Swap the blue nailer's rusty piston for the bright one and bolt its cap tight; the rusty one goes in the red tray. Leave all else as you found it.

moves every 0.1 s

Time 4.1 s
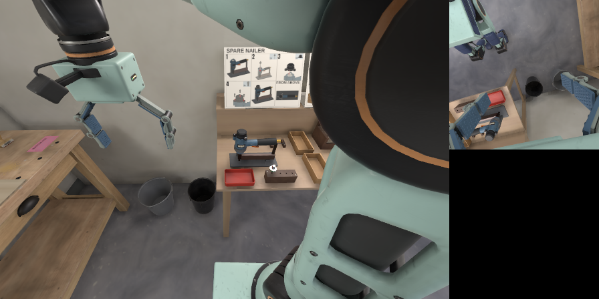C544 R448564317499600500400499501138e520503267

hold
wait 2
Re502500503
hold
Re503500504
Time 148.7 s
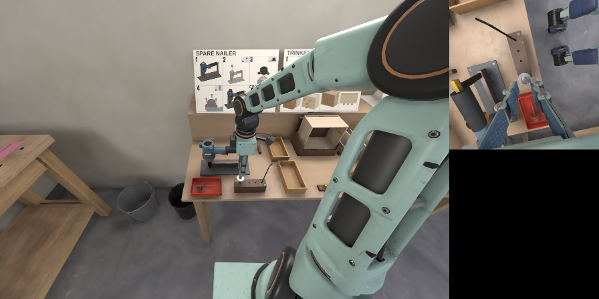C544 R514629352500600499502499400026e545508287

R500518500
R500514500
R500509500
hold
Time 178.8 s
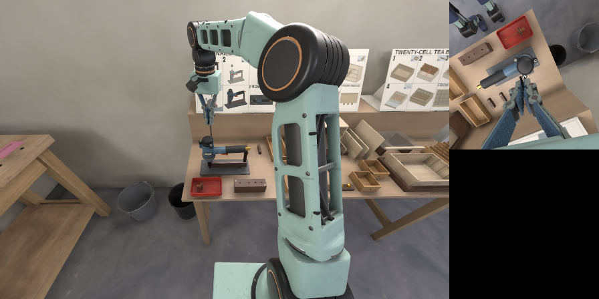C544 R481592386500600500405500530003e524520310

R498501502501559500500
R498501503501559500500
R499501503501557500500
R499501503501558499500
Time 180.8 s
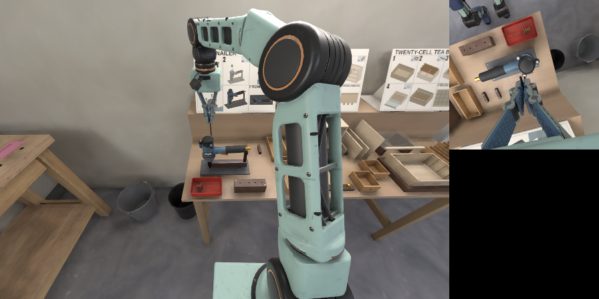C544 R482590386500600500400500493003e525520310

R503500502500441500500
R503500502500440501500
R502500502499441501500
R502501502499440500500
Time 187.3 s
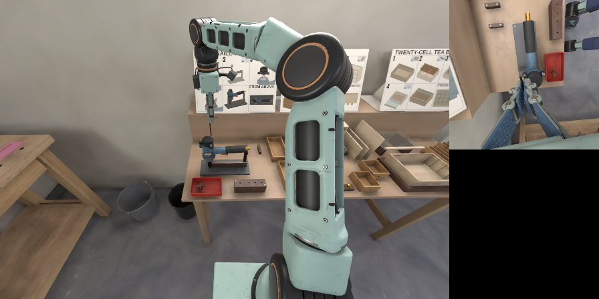C544 R484591388500600500517500402003e534525316

R498500503499440500500
R497500502499440500500
R497501501499441501500e509511510
R498501501500445501500
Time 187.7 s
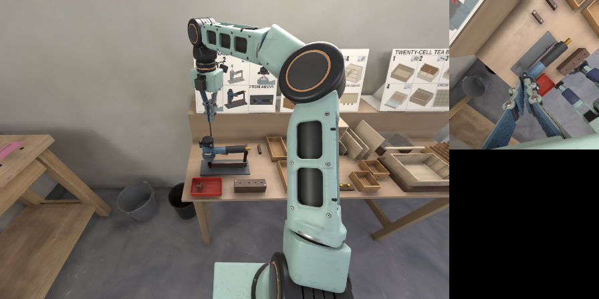C544 R483591389500600500592500462003e537529320

R498502501500452500500
R498504500500470500500
R499506500
hold
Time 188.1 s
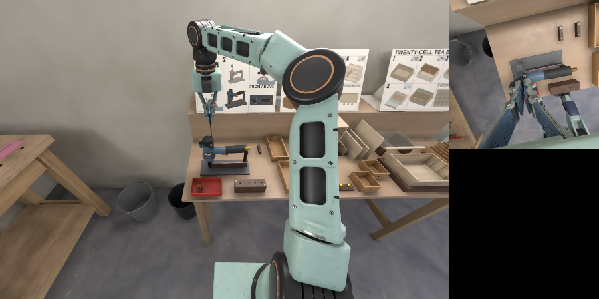C544 R482592389500600500600500507003e538531322

R500502500500500500500
hold
hold
R501501500500525500500
R502501500500550500500
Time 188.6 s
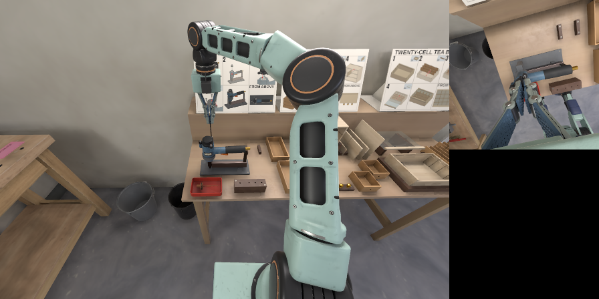C544 R482592389500600500600500504003e538530321

R503501499500559500500e495492492
R502501498501560499500
R501501497501560499500
R501501497500560499500
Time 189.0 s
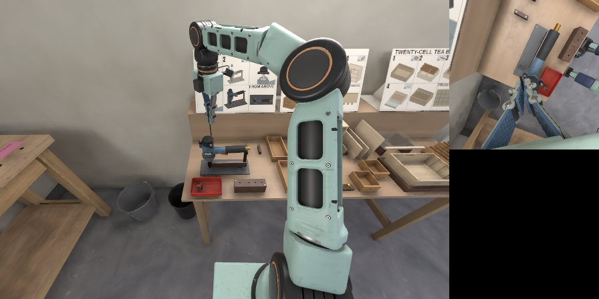C544 R483592389500600500567500425003e535526317

R500501497500560500500
R500501497500560500500e494493493
R499501497500560500500
R498501498500560500500
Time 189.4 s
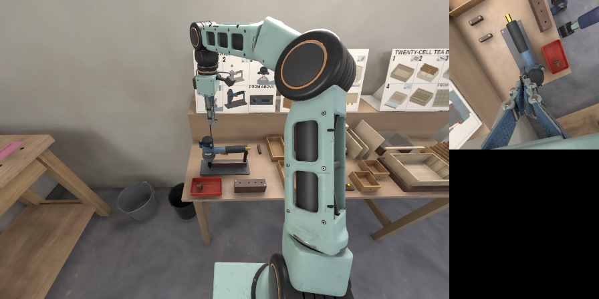C544 R484592388500600500484500401003e532523314

R497501498500560500500
R497501498501559500500
R497501499501559500500
R497501500501560500500
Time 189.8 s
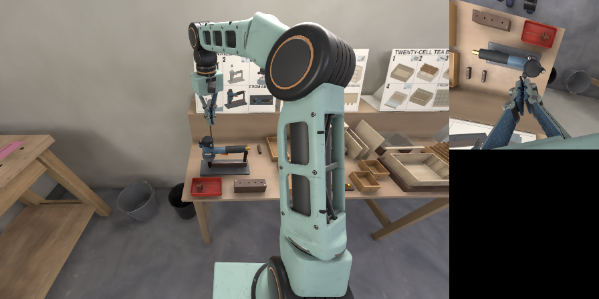C544 R483593386500600500408500460003e527520310

R497501501500560500500
R497501501501559500500e493499497
R497501501501559500500
R497501502501559500500
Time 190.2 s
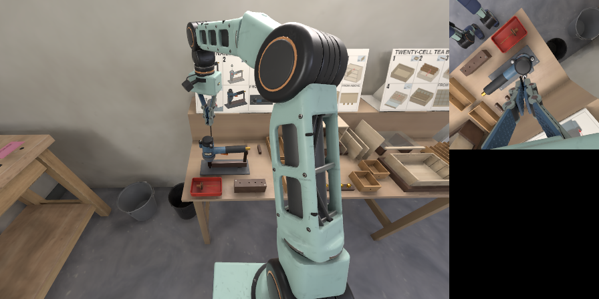C544 R481592386500600500407500537003e523520309

R498501503500559500500
R498501503501560500500
R499501503501559500500
R499501503501560500500
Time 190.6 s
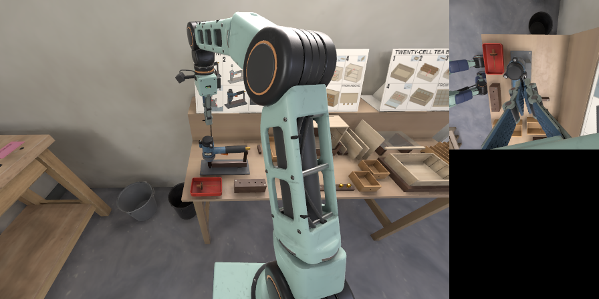C544 R481592388500600500482500598003e518520308

R500501503500559499500
R500500503500555499500
R501497502500531500500
R500493500501503500500
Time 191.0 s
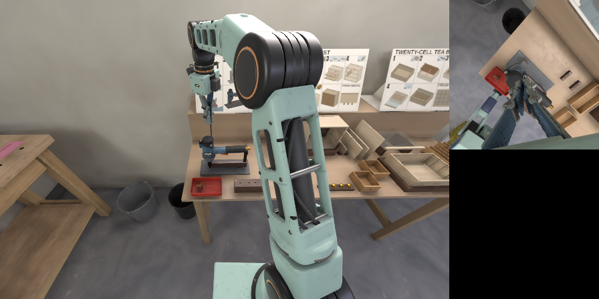C544 R481592389500600499551501586003e515520307

R500493498501473500500
R500496497500452500500e510499502
R500500498499442500500e512500504
R500501498499440501500
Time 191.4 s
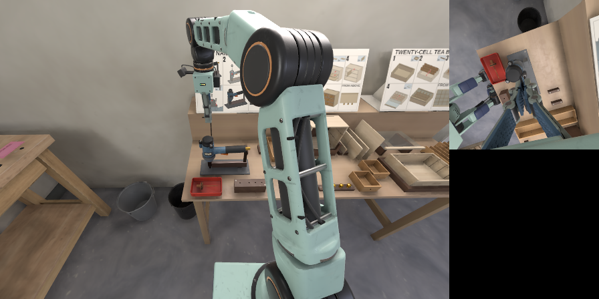C544 R481591388500600500493500600003e518520308

R500501497499440501500
R502500497500441500500
R503500498500441500500
R503500498499440500500
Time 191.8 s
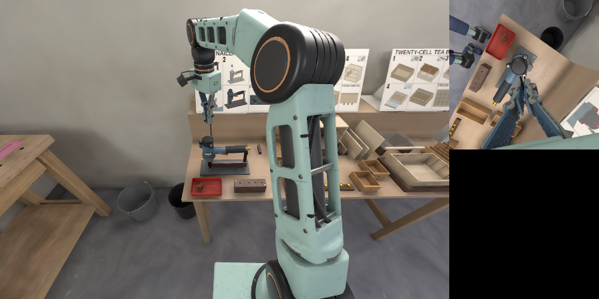C544 R481591387500600500418500557003e522519308

R503500499499440500500
R502500500499440500500
R503500500500440500500e513503506
R503500501500440500500
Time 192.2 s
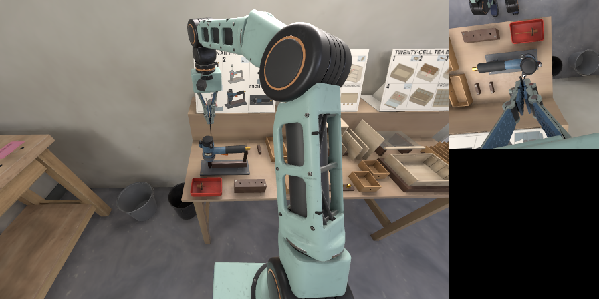C544 R482591386500600500404500471003e527520310

R503500502499440501500
R502500502499440500500
R502501503500440500500
R501500502500440500500
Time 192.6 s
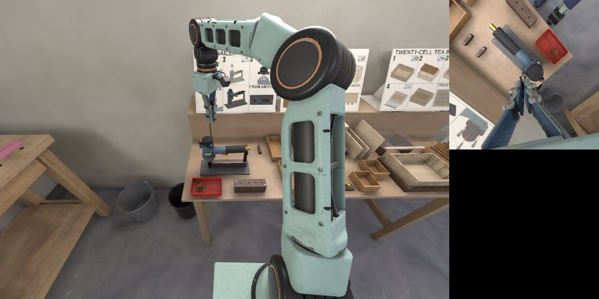C544 R483591387500600500463500407003e531522313

R500500503499441500500
R499500503499441500500
R499501503500440500500e510510510
R499500503500440501500
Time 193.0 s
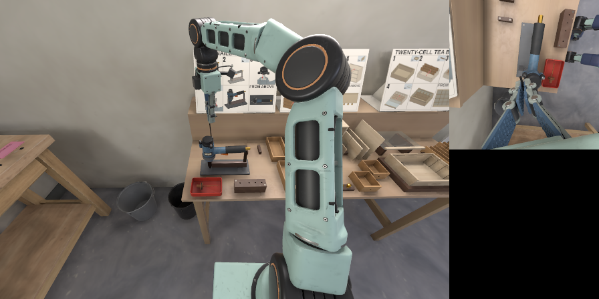C544 R483591388500600500550500413003e534526317

R499500503499441501500
R497500502499441500500
R497502501500444500500
R497502500500451500500
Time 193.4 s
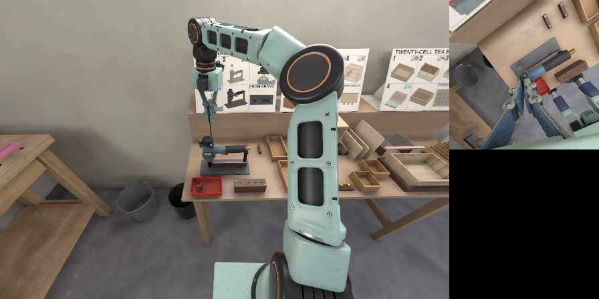C544 R482591389500600500598500481003e537530321

R499504500500470500500
R500506500
hold
R500502500500500500500
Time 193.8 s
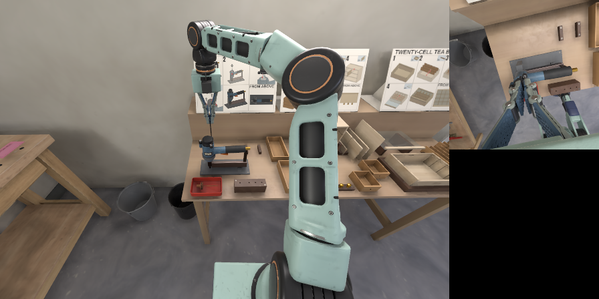C544 R482592389500600500600500507003e538531321

hold
hold
R501501500500525500500
R503501500500550500500e498493494
R503501499501560500500
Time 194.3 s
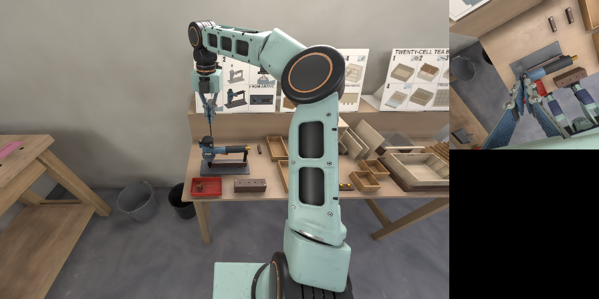C544 R482592389500600500599500483003e537529320

R502501498501560500500
R501501498500560499500
R501501498500559499500
R500501497500559500500e493493492
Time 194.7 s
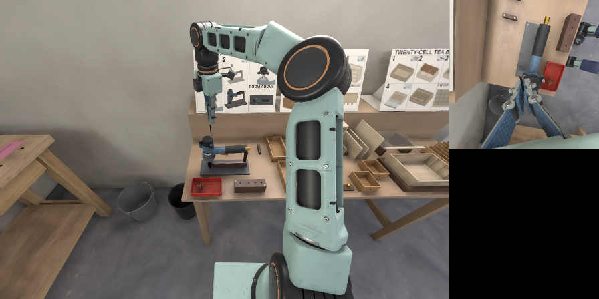C544 R484593388500600500538500408003e534525316

R500501497501559500500
R499501497500560500500
R498501497500560500500
R497501498500560500500
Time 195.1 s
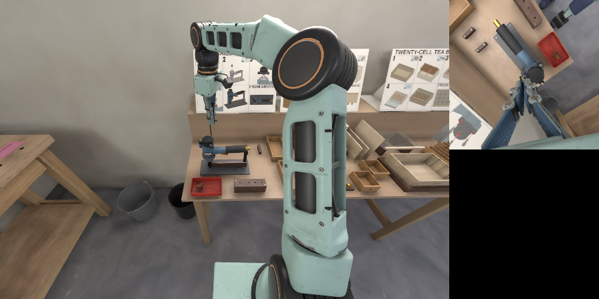C544 R484592387500600500452500412003e530522312

R497501498500560500500
R496501499500560500500
R496501499501560500500e492497496
R496501500501559500500
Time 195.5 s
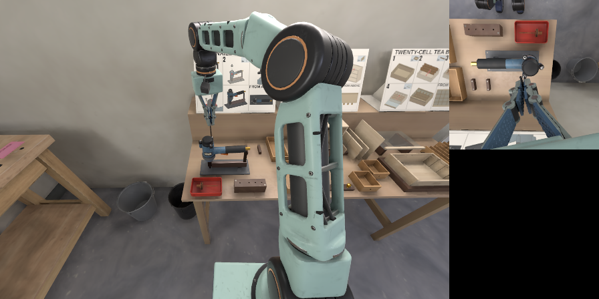C544 R482593386500600500402500482003e526520310

R497501501501560500500
R497501502500559500500
R497501502500559500500
R498501502501560500500
